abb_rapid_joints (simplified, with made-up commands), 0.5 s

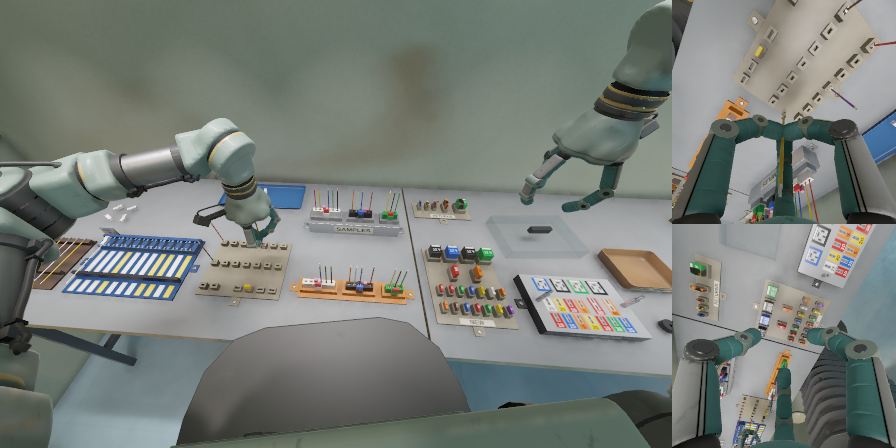R joints 137 70 -119 106 -117 127 10, 395 -427 288, 0 0 -100, -93 36 0, 58, tips 0 -37 146, 32 19 147, -32 18 147. L joints 88 35 -86 109 -129 114 95, 469 143 133, 1 0 -100, 52 86 1, 0, tips 0 6 132, 7 -4 132, -6 -3 132. Torso joints 319. Base. Camera 104 -8 572, 67 -6 -74, -9 -100 0
T_ROB_R: MoveAbsJ [137.2,70.4,-118.6,106.3,-116.7,127.2,10.1], v10, fine, tool0;
T_ROB_R: g_MoveTo 58.0;
T_ROB_R: Set_thumb [0.0,-37.1,146.4];
T_ROB_R: Set_index [32.3,18.9,146.7];
T_ROB_R: Set_middle [-31.5,18.4,146.6];
T_ROB_L: MoveAbsJ [88.4,34.9,-86.3,108.8,-128.6,113.9,95.1], v10, fine, tool0;
T_ROB_L: g_MoveTo 0.0;
T_ROB_L: Set_thumb [0.0,5.7,131.6];
T_ROB_L: Set_index [6.6,-4.0,132.1];
T_ROB_L: Set_middle [-6.3,-3.0,132.2];
Set_torso [318.9];
Set_base [0.0,0.0,0.0];

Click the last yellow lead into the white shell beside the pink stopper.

T_ROB_R: MoveAbsJ [137.2,70.4,-118.5,106.3,-116.7,127.2,10.2], v10, fine, tool0;
T_ROB_R: Set_thumb [0.0,-37.2,146.3];
T_ROB_R: Set_index [32.1,18.8,146.7];
T_ROB_R: Set_middle [-31.4,17.8,146.1];
T_ROB_L: MoveAbsJ [84.1,21.7,-85.2,116.9,-133.1,116.6,114.5], v300, fine, tool0;
T_ROB_L: g_MoveTo 20.8;
T_ROB_L: Set_thumb [0.0,-12.1,114.6];
T_ROB_L: Set_index [-18.3,10.4,102.0];
T_ROB_L: Set_middle [19.7,11.1,102.4];
